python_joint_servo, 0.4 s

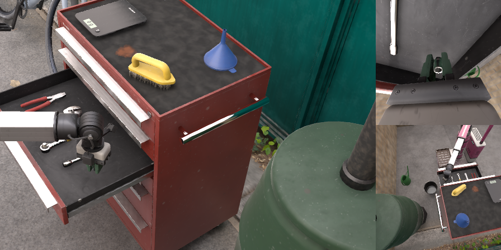R joints -57 90 197 207 0 -90 112, 448 797 734, 0 0 -100, 82 58 0, 17. Camera 1425 346 1971, -55 46 -70, 59 80 7
arm.servo_j([-1.002, 1.570, 0.197, 0.207, 0.003, -1.572, 1.958])
arm.gripper.move(0.017)

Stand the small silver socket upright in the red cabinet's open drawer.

arm.servo_j([-1.000, 1.518, 0.199, 0.209, 0.003, -1.518, 1.956])
arm.gripper.move(0.013)
